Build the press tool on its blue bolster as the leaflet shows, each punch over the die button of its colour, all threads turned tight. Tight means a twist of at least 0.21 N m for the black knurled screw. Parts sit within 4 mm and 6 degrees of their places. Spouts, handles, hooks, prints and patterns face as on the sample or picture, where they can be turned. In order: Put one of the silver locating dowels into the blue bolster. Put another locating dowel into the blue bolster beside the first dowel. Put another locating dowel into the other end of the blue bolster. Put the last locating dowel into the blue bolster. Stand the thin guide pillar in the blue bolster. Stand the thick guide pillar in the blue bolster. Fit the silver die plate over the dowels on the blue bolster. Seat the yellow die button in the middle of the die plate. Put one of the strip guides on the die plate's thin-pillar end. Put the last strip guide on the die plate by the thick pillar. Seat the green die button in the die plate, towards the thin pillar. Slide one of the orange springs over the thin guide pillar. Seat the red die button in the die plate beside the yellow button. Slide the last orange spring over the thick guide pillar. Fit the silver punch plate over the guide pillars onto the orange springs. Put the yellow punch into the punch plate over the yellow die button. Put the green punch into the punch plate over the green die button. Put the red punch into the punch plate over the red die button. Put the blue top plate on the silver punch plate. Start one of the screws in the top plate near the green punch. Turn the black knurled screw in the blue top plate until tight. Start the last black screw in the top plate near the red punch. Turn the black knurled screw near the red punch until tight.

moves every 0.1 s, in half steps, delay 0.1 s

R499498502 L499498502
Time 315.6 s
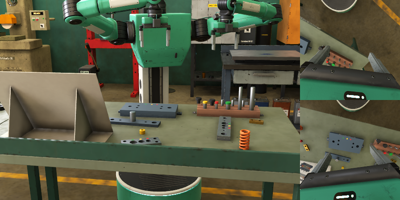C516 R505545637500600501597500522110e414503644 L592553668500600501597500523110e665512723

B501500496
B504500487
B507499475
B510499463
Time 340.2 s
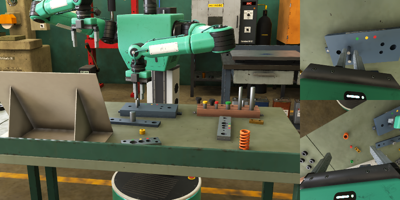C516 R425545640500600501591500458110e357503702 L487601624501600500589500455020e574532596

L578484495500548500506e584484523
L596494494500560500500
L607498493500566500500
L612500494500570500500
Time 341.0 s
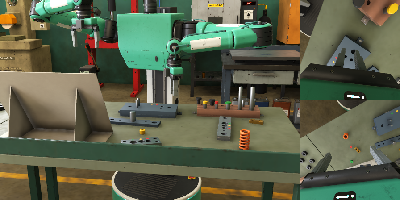C516 R425545640500600501591500458110e357503702 L529597620499600500518500402026e619531618

L610496492500570497500
L609496494498572499500
L609498494498572499500
L609498494498570499500e559522620
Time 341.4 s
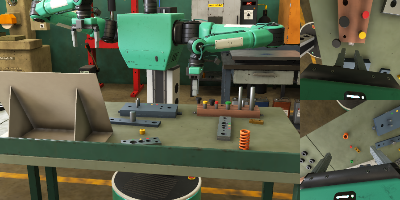C516 R425545640500600501591500458110e357503702 L554597618499600500465500406026e641533642

L609496494500570497500e547526615
L609496494500572497500e536524610
L607496493498572499500
L608498496498570499500
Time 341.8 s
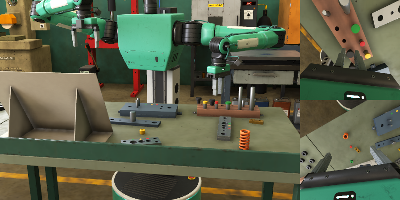C516 R425545640500600501591500458110e357503702 L578597616500600500422500438026e652538669

L605496496498568499500e512512585
L591498495500560497500e506510561
L572500496500550497500e504504544
L544510499500532500500e500502523
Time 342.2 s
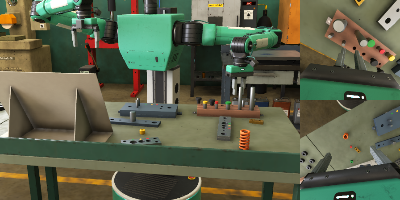C516 R425545640500600501591500458110e357503702 L600597615500600500402500480026e655541689

L520516500500514500500
L506510502
hold
hold
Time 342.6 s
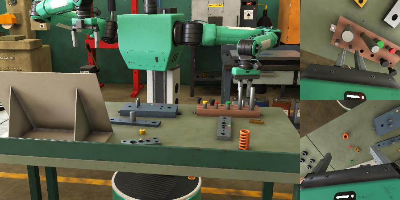C516 R425545640500600501591500458110e357503702 L604599614500600501400500491026e655541693

L499498502
hold
L496498502
hold
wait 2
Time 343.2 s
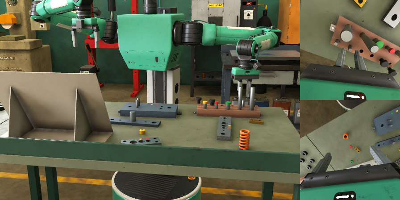C516 R425545640500600501591500458110e357503702 L604599614500600500400500491026e655541692

L499508502
L498520503498502499500
L499530504
L500534503
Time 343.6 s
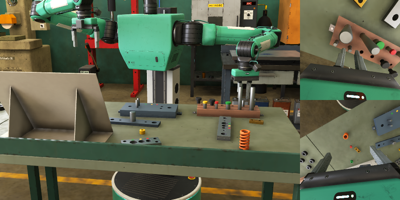C516 R425545640500600501591500458110e357503702 L604602614500600500400500491026e655541692

L499530502
L499522502
L499510502
L499502504
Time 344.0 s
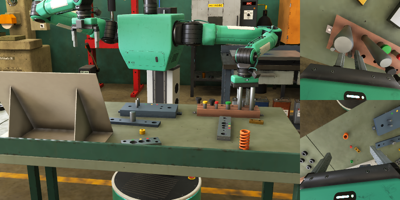C516 R425545640500600501591500458110e357503702 L604609614500600500400500492026e655540691

hold
L499498502500500500474
hold
hold
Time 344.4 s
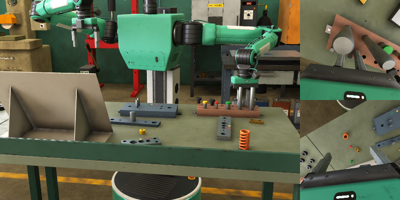C516 R425545640500600501591500458110e357503702 L604609614500600500400500492022e655539691

hold
hold
hold
L500484503e500506503
L499468504e499512504
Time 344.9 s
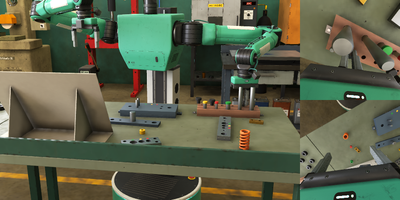C516 R425545640500600501591500458110e357503702 L604609614500600500400500492011e655539691

L493450505
L485438503
L459446501
L433460498
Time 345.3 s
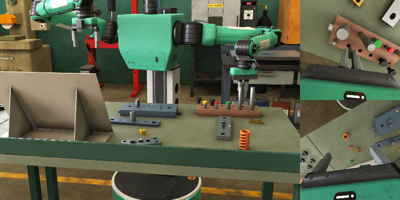C516 R425545640500600501591500458110e357503702 L601598614500600500400500491011e655541692

L410470498e492496423
L397474498e486494405
L392474499
L389478499
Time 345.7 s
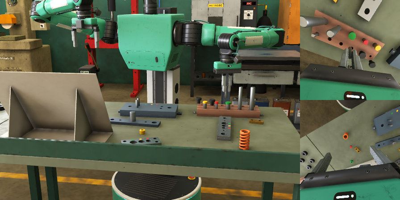C516 R425545640500600501591500458110e357503702 L581592613501600500400501491011e653539676

L387486498
L389494499499500502500
L389500499e437478382
L389506499e426474384
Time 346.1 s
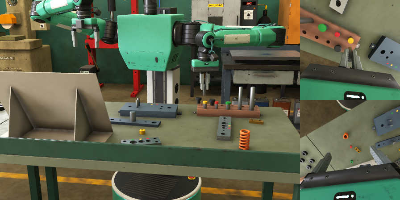C516 R425545640500600501591500458110e357503702 L556590613501600500400500491011e645535650

L390510498
L390512498
L390514498
L393512497e398490413
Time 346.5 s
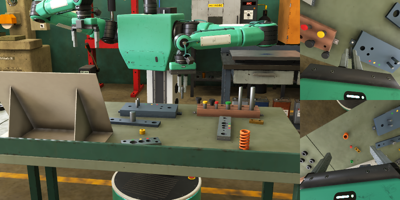C516 R425545640500600501591500458110e357503702 L532593612501600500400501491011e627531625

L404512499e406492429
L423512501e420498447
L453516501
L480518502
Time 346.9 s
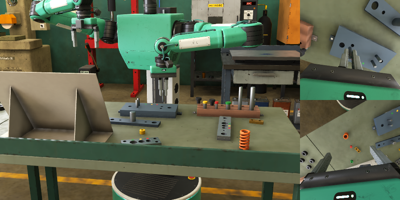C516 R425545640500600501591500458110e357503702 L513596611501600500400501491011e606529609

L496512502
hold
hold
hold
hold
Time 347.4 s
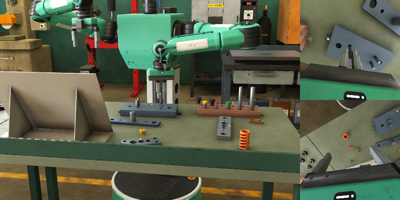C516 R425545640500600501591500458110e357503702 L511599611500600500400500491011e604530607

hold
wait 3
L502508504
L501518506
L501522506
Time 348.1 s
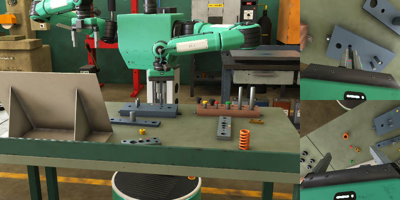C516 R425545640500600501591500458110e357503702 L512600612500600500400500491011e604531607

L500522503498498499500
L500518503
L500516503
L500520503
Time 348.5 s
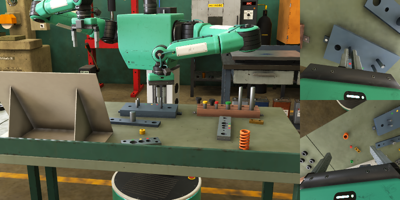C516 R425545640500600501591500458110e357503702 L512604612500600499400500491011e603533607

L502530501
L502534501
L503540502
L503544502
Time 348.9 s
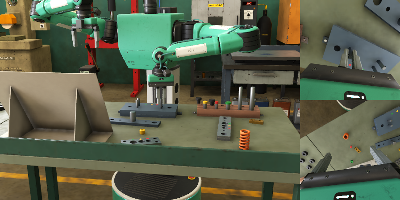C516 R425545641500600500591500458110e357503702 L511606612500600498400500491011e603534607

L503542502
hold
L503530502
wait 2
L503522502
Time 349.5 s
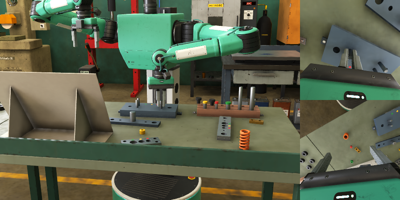C516 R425545641500600501591500458110e357503702 L511608612500600498400500491011e602535606

L503512502
L503506502
L503502502502500501510
L503500502502500501509
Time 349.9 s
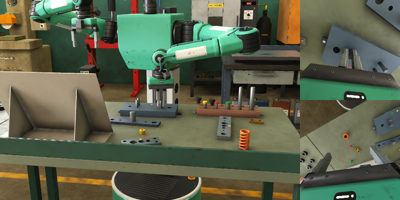C516 R425545640500600501591500458110e357503702 L511608612500600499400500491011e603535607

hold
hold
hold
hold
L499486502
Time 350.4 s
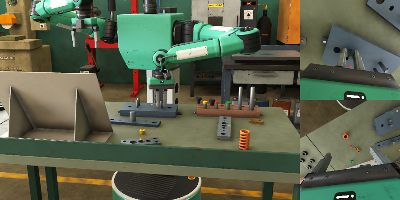C516 R425545640500600501591500458110e357503702 L512609612500600499400500491020e603535607

Re501502498 L500470503e497482498
L508456503
L520450503
L546464503
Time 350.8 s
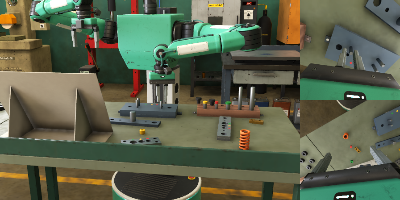C516 R425545640500600501591500458110e357503702 L513602612500600499400500491020e604532608

L574482502500500500506
L594492503
L604496503
L607498503
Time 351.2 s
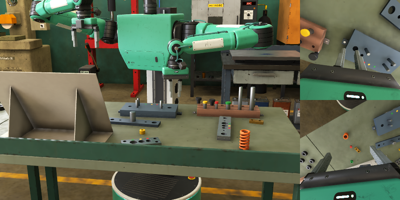C516 R425545640500600501591500458110e357503702 L530598612499600499400499491026e620532618

L607498503500500497500
L607496503
L606496504
L606496504
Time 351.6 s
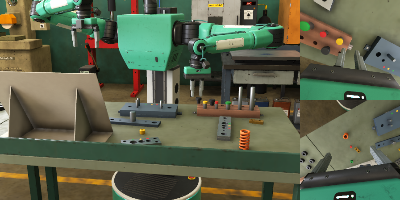C516 R425545640500600501591500458110e357503702 L554597612500600499400500491026e640534641

L609496504
L608496506e537516608
L606496504e530520605
L606496502e521516596
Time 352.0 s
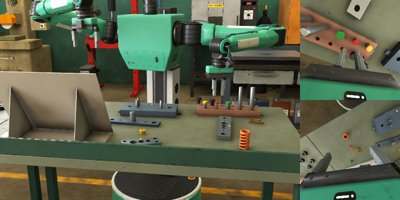C516 R425545640500600501591500458110e357503702 L578597613500600499400500491026e651537667

L606496502e515510588
L606496504e508514580
L603496505
L589498504
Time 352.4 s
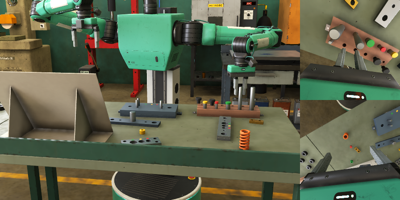C516 R425545640500600501591500458110e357503702 L602596613500600499400500491026e655540688

L569502503
L542508502
L519514502e499504504
L504510501
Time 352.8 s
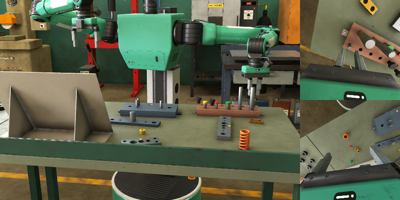C516 R425545640500600501591500458110e357503702 L615598613500600499400500491026e655540697

L499502502500500500500
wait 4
L498498503
hold
hold
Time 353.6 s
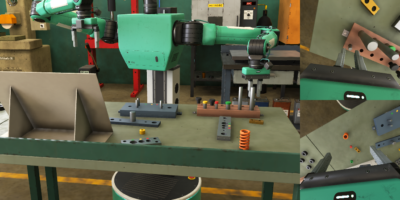C516 R425545640500600501591500458110e357503702 L615599613500600500400500491026e655541697

hold
L499508502
L497520500
L499530502
L500536500
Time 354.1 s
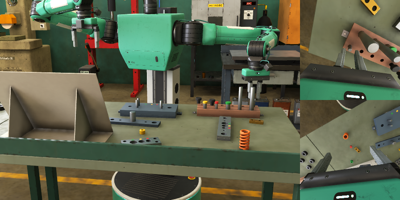C516 R425545640500600501591500458110e357503702 L615601613500600500400500491026e655541697

L500532500e501502493
L500522503e499504494
L499510504e500502497
Le500500497
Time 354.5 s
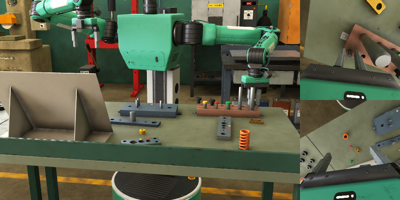C516 R425545640500600501591500458110e357503702 L615609612500600500400500491026e655541696

hold
L500498503500500500474
hold
L499498502
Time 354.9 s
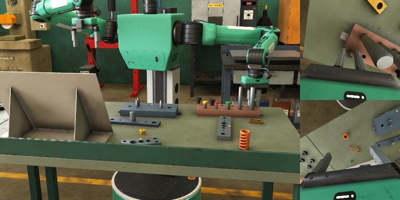C516 R425545640500600501591500458110e357503702 L615609613500600500400500491024e655541696

hold
hold
hold
L500484503
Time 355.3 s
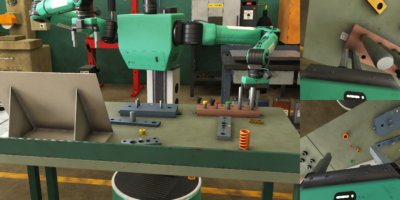C516 R425545640500600501591500458110e357503702 L615609612500600500400500491011e655540696

L498468503
L495450503
L486440504e500508497
L461448505
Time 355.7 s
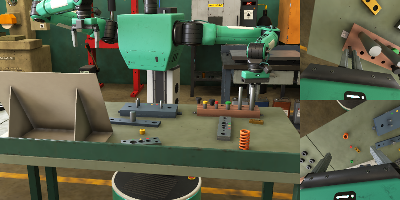C516 R425545640500600501591500458110e357503702 L614601613500600500400500491011e655540697

L437464506
L413474508
L397478508e496494431
L393480507e491496417
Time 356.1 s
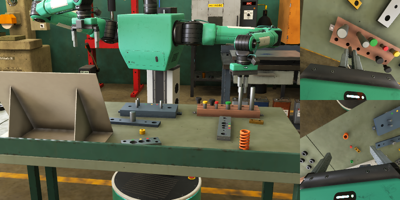C516 R425545640500600501591500458110e357503702 L599594614501600500400501491011e655540690

L391480509e490494413
L390482510
L391486509
L391492509
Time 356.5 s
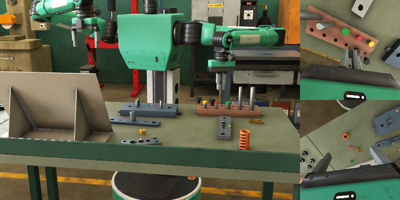C516 R425545640500600501591500458110e357503702 L575590615501600500400501491011e652538671

L389496509
L389502509
L391506509
L391508509e419480386
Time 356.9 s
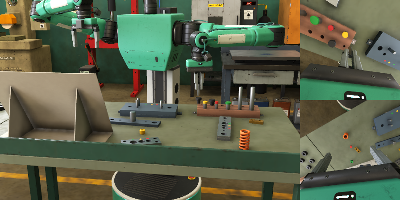C516 R425545640500600501591500458110e357503702 L551591617501600500400501491011e642534645

L391510509
L391512509
L393512510499500502500
L407510508
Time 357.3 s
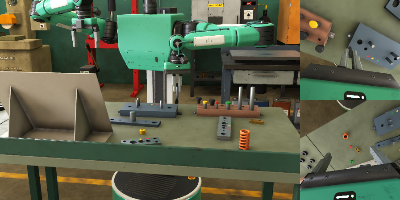C516 R425545640500600501591500458110e357503702 L527594618501600500400501491011e622530620

L425512508
L455516505e446500468
L480518502
L496512502
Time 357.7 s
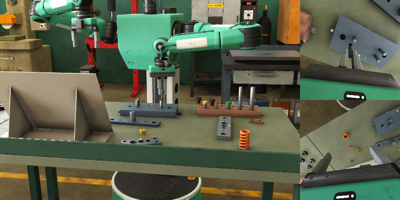C516 R425545640500600501591500458110e357503702 L513597619501600499400500491011e605530608

hold
hold
hold
hold
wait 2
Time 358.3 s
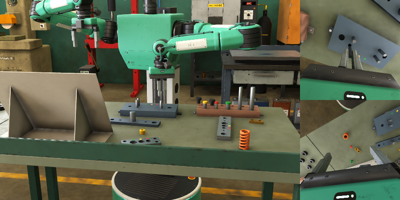C516 R425545640500600501591500458110e357503702 L512598619500600499400500491011e604531607

L503498502
hold
hold
hold
L499508502
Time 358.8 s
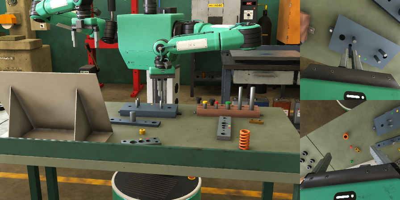C516 R425545640500600501591500458110e357503702 L513598619500600499400500491011e604531608

L499518502
L500522503498500499500
L500520503
L500518503
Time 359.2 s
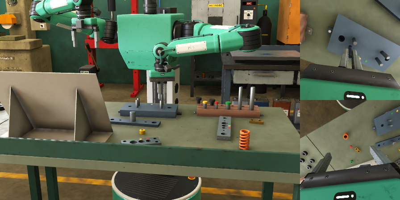C516 R425545640500600501591500458110e357503702 L513603620501600499400501491011e604533607

L500518503
L500520503
L502528501
L502532501
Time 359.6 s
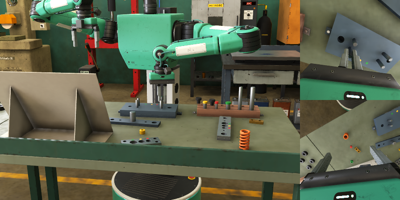C516 R425545640500600501591500458110e357503702 L513605620500600498400500491011e603534607

L502540501
L502542501
L502540501
L502534501
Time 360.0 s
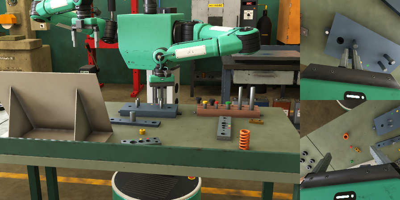C516 R425545640500600501591500458110e357503702 L513608620501600498400500491011e603536607

hold
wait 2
L502520501
L502512501
L502506501
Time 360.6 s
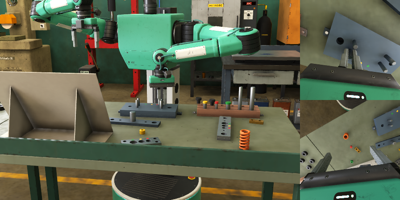C516 R425545640500600501591500458110e357503702 L513609620501600498400500491011e603536607

L502502501500500500510
L502500501500500500509
hold
hold
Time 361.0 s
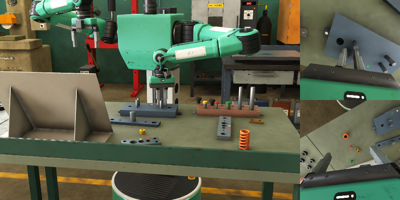C516 R425545640500600501591500458110e357503702 L513609619501600499400501491020e603536607

hold
hold
hold
L500488503
L500472503
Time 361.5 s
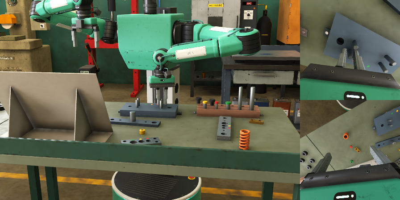C516 R425545640500600501591500458110e357503702 L513609619501600499400501491020e603536607

Re500504497 L506454502e509474505
L518446499500498500500
L543454493500492500500
L568466488500488500512
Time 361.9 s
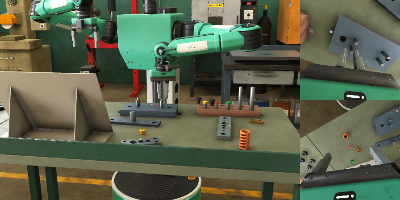C516 R425545640500600501591500458110e357503702 L515600619501600499400501490020e606532608

L588472485500484500500
L598474483500482500500
L600474482500482500500
L600474482500482500500
